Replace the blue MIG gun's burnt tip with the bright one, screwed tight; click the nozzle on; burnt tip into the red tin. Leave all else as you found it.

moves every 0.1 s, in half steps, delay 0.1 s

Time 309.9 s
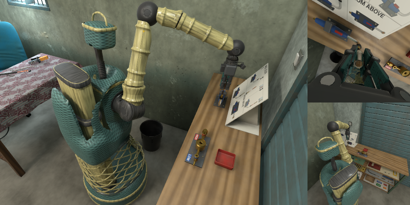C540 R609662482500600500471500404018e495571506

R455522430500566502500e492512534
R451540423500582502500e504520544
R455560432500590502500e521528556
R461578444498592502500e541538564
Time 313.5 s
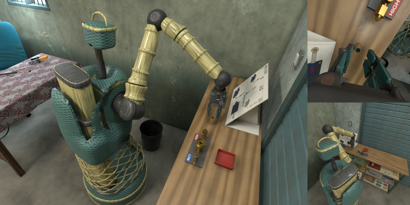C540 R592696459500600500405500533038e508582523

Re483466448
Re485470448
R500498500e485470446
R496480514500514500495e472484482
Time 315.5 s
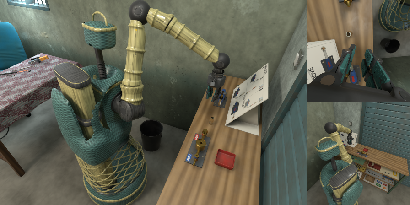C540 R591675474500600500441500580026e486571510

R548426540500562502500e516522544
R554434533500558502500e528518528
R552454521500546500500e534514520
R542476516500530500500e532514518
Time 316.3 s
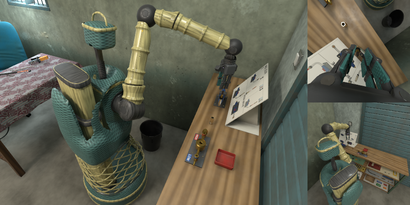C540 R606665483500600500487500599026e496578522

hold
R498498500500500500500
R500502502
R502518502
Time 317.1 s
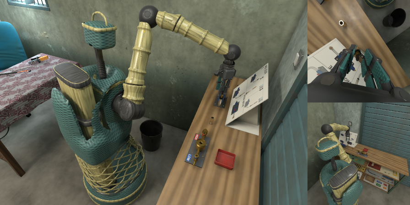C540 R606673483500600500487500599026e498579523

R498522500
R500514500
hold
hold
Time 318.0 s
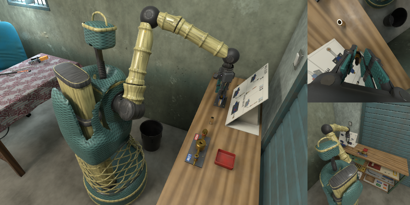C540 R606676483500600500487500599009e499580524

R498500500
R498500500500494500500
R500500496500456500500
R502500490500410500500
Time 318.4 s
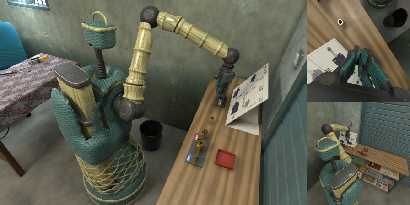C540 R606676482500600499474501596008e499578521

R506500488502386500500
R508500488502380500500e501450370
R512500492502380498500e505458364
R512500494502382498500e509468366
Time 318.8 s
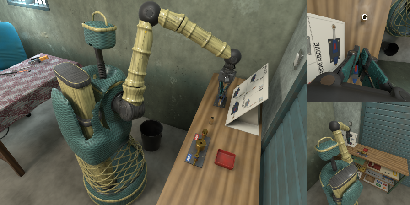C540 R608676480500600499409500541008e499568495

R514498498502382500500e515476366
R514498502502382500500e519486374
R512498504502388498500e517494416
R512498508502392498500e512498460
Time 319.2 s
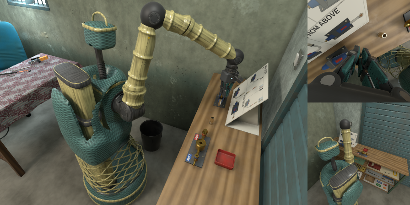C540 R611676480500600499411499455008e503565472

R510498510502394498500e510500482
R508498512502394498500e508502488
R506498512502394498500e506502492
R504498514500394498500e504500494
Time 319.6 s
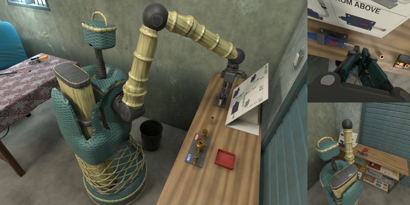C540 R613676482500600500472500404008e505565469

R500498514500394498500e502500496
R498498512502396500500e498500498
R496498512502398500500e496500500
R494498512502398498500e494498504
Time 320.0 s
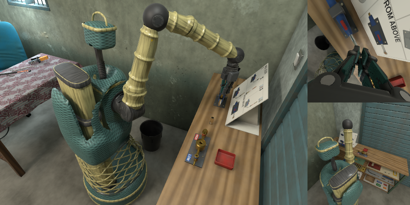C540 R612676485500600500549500413008e505565469

R492498510502398498500e492498506
R490498508500400500500e490498506
R488498506500400500500e490498508
R488498504500402500500e488498510
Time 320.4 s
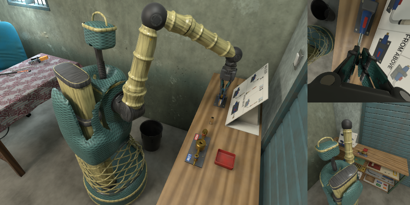C540 R610676487500600500596500472008e503565471

R488498502500402500500e488498514
R488498500500406500511e488498514
R492498500500440500500e492498508
R498498500500478500500e496500504
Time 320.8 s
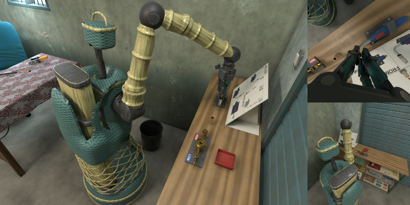C540 R608676487500600500594500534020e501564473

R500500500
R500500500500506500500
R504500502500546500500
R510500502500592500500
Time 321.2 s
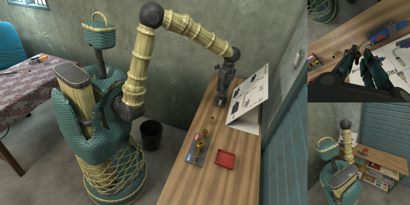C540 R609676486500600501598500521019e501565477

R512500502498614502500e503524624
R512500498500618502500e507532628
R512500494500616500500e511538618
R510500490500616500500e515544608
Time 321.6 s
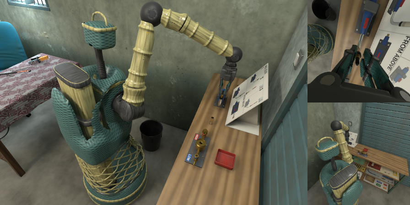C540 R611676486500600501578500438019e502571504

R508500488498616502500e517548602
R506500486498618502500e521552596
R502502486500618502500e521554588
R498502486500616500500e521556582
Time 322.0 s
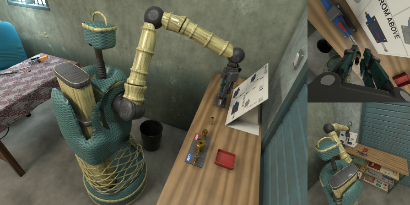C540 R613676483500600501500501400019e506582525

R496500488498606500500
R494500490498594502500e510524532
R494500490500590502500e502504504
R492500490500590500500e496496494
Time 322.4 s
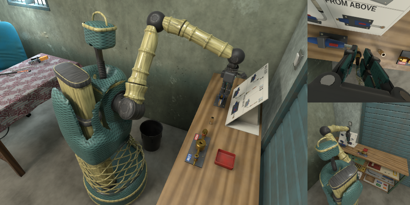C540 R612676481500600500431500428019e508589533

R490500494500590500500e492490490
R488498498500588502500e486478478
R488498498500588502500e484478476
R488500498500586500500e486486486
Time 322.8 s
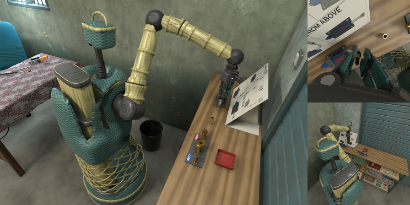C540 R610676480500600500401500487019e505585530

R490500502500586500500e488490492
R490498504500586500500e486486484
R490498504500588500500e484484480
R490498504500588502500e486488486
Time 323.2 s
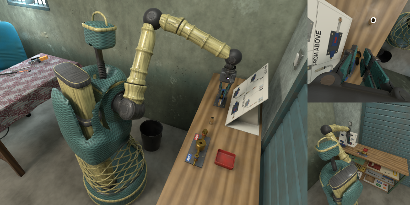C540 R608676480500600500414500551019e502582527

R490498508500586502500e490492492
R492500510500586500500e488492492
R494500510500586500500e488488486
R496498510500582500481e492496496
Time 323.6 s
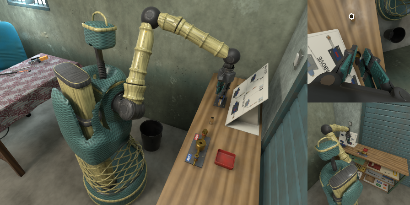C540 R606676482500600500464500593019e500580525

R498500506500554500500e498504506
R500500504500520500500
hold
R500500500500494500500
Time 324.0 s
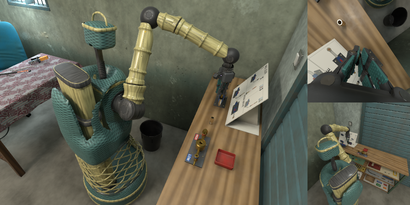C540 R606676483500600500487500599008e499581525

R500500494500454500500
R504500490500408500500
R506500488502386500500
R508498490502382500500e499450376
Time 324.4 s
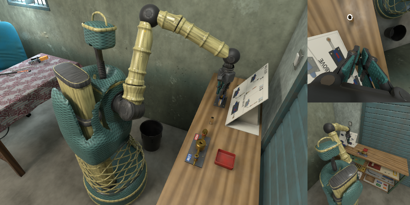C540 R607676481500600500435500576008e499573511

R512498492500382498500e503456372
R512498494502382498500e509464368
R514498498502382500500e513474366
R514498502502384500500e517482368
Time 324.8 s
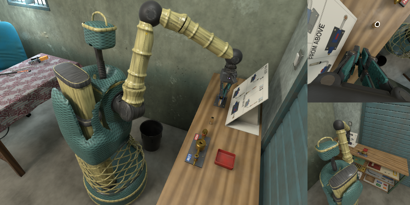C540 R609676480500600499400499496008e501566484

R512498506502388498500e517490400
R512498508504392498500e515498446
R510498510502394500500e512502476
R508498512502394498500e508502488
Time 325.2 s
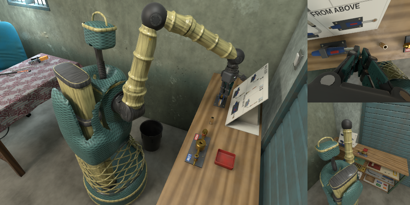C540 R612676481500600499436499423008e504565470

R506498512502394498500e506500492
R504498514500394498500e504500494
R500498514500394498500e502500496
R498498514502396500500e498500500
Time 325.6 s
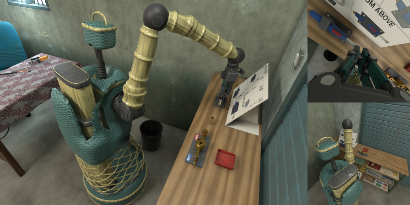C540 R613676484500600499512499401008e505565469

R496498512502398500500e496500502
R494498512500398498500e494498504
R492498510500398498500e492498504
R490498508502400500500e490498508
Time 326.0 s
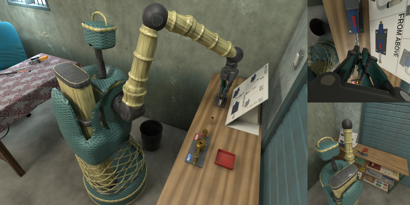C540 R611676486500600499579500438008e504565470

R488498506502402500500e488498512
R488498504500402500500e488498512
R488498502500402500500e488498510
R488498500500406500500e488498510
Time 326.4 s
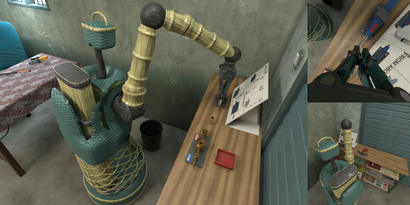C540 R609676487500600500600500509008e502565472

R492498500500440500500e492498508
R498498500500478500500e496500504
hold
R500498502
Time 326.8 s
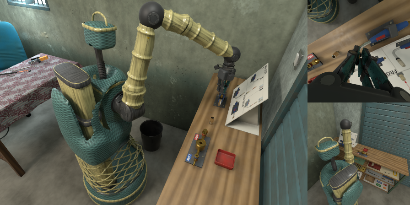C540 R608676487499600500594500535008e501565473

R500498502500500498510
hold
hold
hold
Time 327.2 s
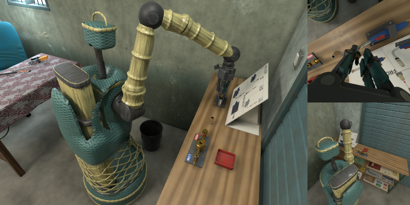C540 R608675487500600500594500535019e500564473

R500500500500506500500
R504500500500546502500
R510500502500592502500e501514600
R514500502500612502500e503524624
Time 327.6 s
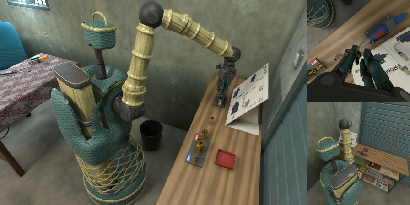C540 R609675487500600500600500500019e501566484

R512500498500616500500e507532622
R512500492498618500500e509538616
R510500490498618502500e515544608
R508500490500616502500e517548602
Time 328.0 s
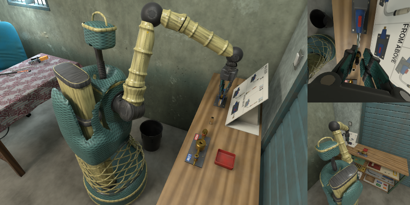C540 R612675485500600500563500422019e503574509

R506500486500616500500e519550596
R502500486498618500500e519554588
R498502486500616502500e521556582
R496502488500606502500e519550568
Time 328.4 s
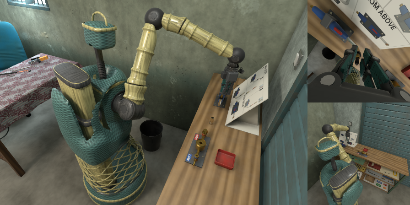C540 R613675483500600500478500402019e507586529

R494500490500596502500e510524532
R492500490500590502500e500506508
R490498490498590500500e494496496
R492500494498590500500e490490490
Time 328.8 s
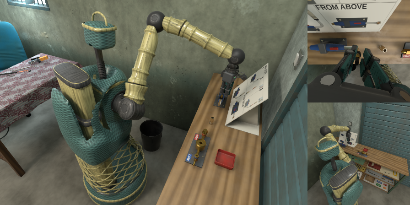C540 R611675480500600500419500441019e507588533

R490498496500588502500e488478476
R488498496500588502500e486478476
R488500498500586500500e486486486
R490500504500586500500e486490492
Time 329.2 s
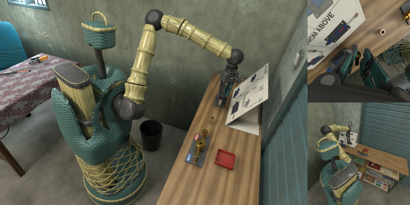C540 R609675480500600500400500504019e505585529

R490498504500586500500e484484484
R490498504500586500500e484484482
R490500506500588500500e486490488
R490500508500588502500e488492492
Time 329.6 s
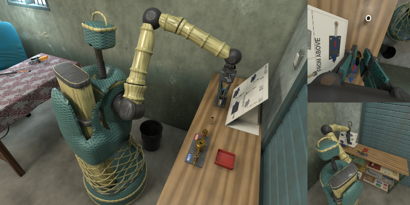C540 R607675481500600500424500565019e501582526

R492500510500586502500e490490490
R494498510500586500500e488488484
R496498508500582500481e492496496
R498498506500554500500e498504506
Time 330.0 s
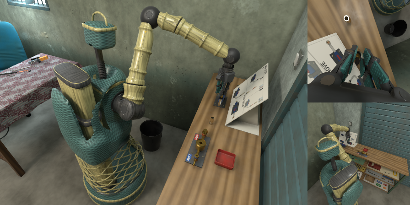C540 R606675482500600500478500598016e499581525

R500500504500520500500
hold
R500500500500494500500
R502500494500454500500
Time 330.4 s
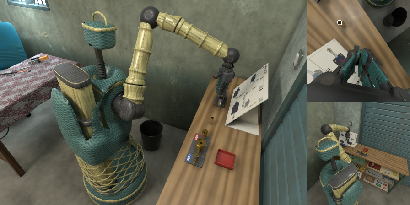C540 R606675483500600500486500599008e499581525

R504500490500408500500
R508500488502386500500
R510500490502382498500
R512500492502382498500e503456372
